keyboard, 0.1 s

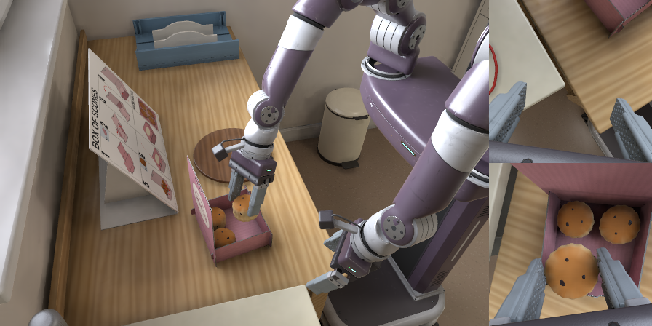R 3 687 568, -19 93 -32, -64 13 76, 57. L 160 684 408, -41 89 20, 44 0 90, 94. Base. Camera 803, 0 70 71, 100 -1 0

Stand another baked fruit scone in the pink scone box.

R> f14 s1 x2
